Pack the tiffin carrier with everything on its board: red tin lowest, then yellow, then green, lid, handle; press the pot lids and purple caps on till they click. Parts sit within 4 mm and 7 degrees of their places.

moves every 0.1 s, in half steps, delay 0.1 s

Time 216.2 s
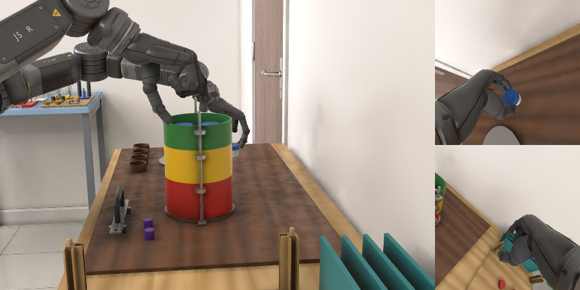C513 R487537469525597507593474525028t515517624i515577626m507544574r490540566l478539559e403528406 L510587637500600501407500462036t515479625i524427626m506428625r490460559l479461553e411530650

L489416431500486500500e513450471
L486430416500486500500e518456466
L485438408500486500500r499499499l500499499e520460463
L484442406500488500500t501487497e522462458
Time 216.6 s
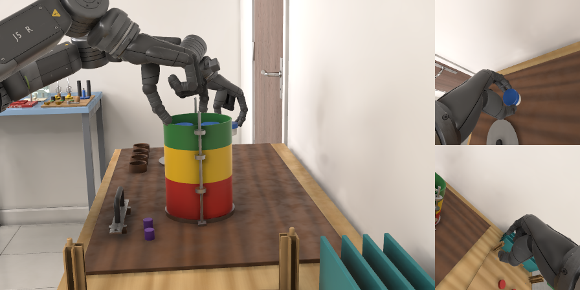C513 R487537469525597507593474525028t515517624i515577626m507544574r490540566l478539559e403529406 L508570621500600501412501452036t515479625i524427626m506428625r490459557l479459552e414520644

L483444403500488500500t501486497i500507498l500499499e526462450
L481446402499488502500m500507498r500499499e527462444
L483444403499488502500t501485497e525460439
L485446404500488500500t501483496i499508498m499508497r500498499
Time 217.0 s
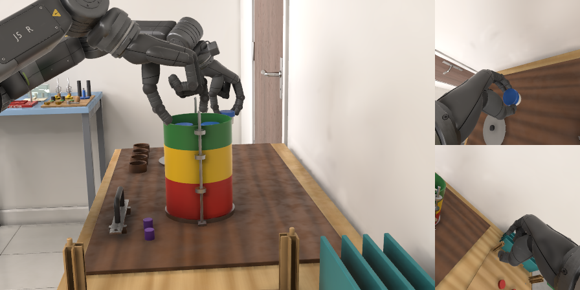C513 R487537469525597507593474525028t515517624i515577626m507544574r490540566l478539559e403529406 L505560603500600500416500446036t515479624i524428625m507428625r490458556l478459551e419512633

L485444404500488500500
L483444403500488500500i498508499
L482446405500488500500m500507498e520466420
L482446405500488500500e515466415
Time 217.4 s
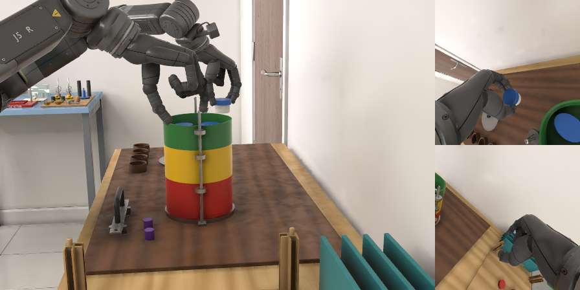C513 R487537468525597507593474525028t515517624i515577626m507544574r490540566l478539559e403529406 L502549583500600501421500439035t515479624i524427625m506429625r490457556l478458551e423505618

L484444406500488500500e511470411
L482446405500488500500
L483448403500488500500
L484456406500488500500
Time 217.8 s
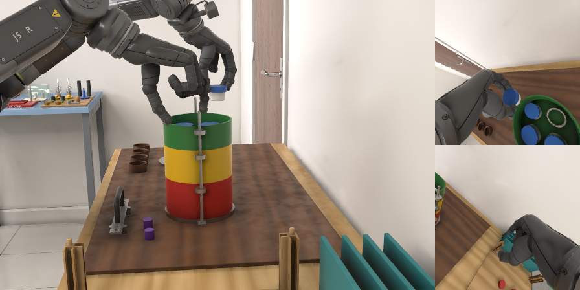C513 R487537468525597507593474525028t515517624i515577626m507544574r490540566l478539559e403528406 L499537560500600501428501431035t515478624i524427625m506429625r490457556l478458551e425500599

L484486410498486499500
L486526427498484499500e519526429
L492568460500484500500e532552469
L496590486500488500500e533558502
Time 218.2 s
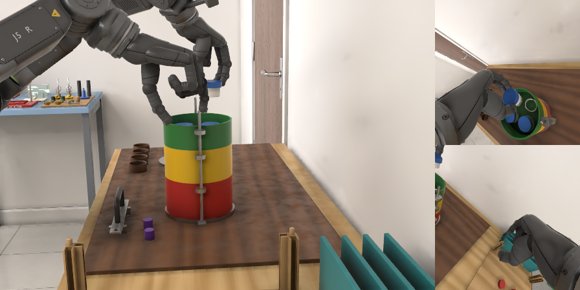C513 R487537468525597507593474525028t515517624i515577626m507544574r490540566l478539559e403528406 L496541545500600501435501424035t515478624i524427625m506429625r490457556l478458551e429505586

L499582502
L498558504
L495530502
L495516502e509518505
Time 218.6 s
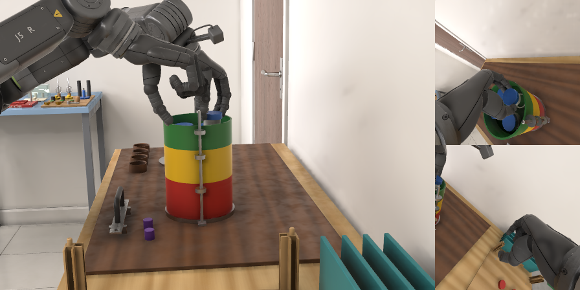C513 R487537469525597507593474525028t515517624i515577626m507544574r490540566l478539559e403528406 L496555545500600501437501422035t515478624i524427625m506429625r490457556l478458551e433511588

L497506501e509518500
L499504502e507516499
hold
hold
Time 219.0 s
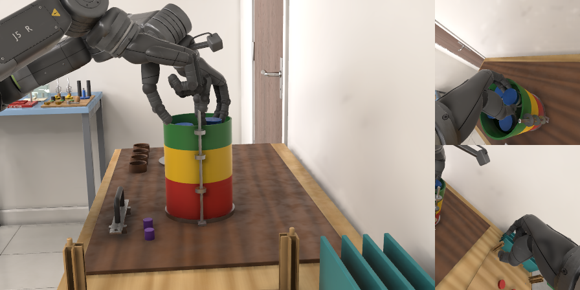C513 R487537468525597507593474525028t515517624i515577626m507544574r490540566l478539559e403528406 L496556545500600501437501422035t515478624i524427625m506429625r490457556l478458551e434514589

hold
hold
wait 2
L495498504t500484496i499509498
hold
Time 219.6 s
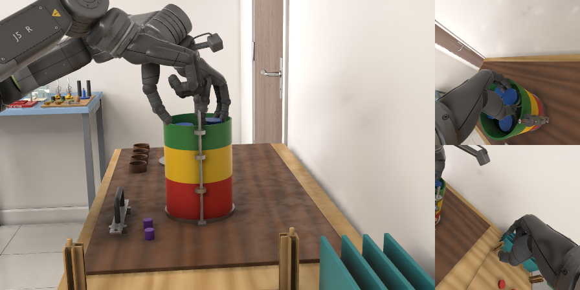C513 R487537468525597507593474525028t515517624i515577626m507544574r490540566l478539559e403528406 L496556545500600501437501422035t515478624i524427625m506429625r490457556l478458551e434514589

hold
hold
L501508503499500497500
L501518503497500494500
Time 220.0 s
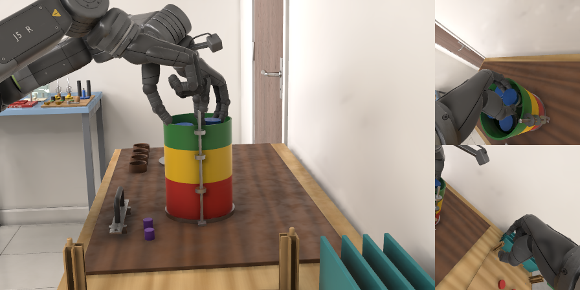C513 R487537468525597507593474525028t515517624i515577626m507544574r490540566l478539559e403528406 L496556545501600501437501422035t514479624i524428625m506429625r490457556l478458551e434514590

L498522504
L498520504499500497500
L497512501
L496508503
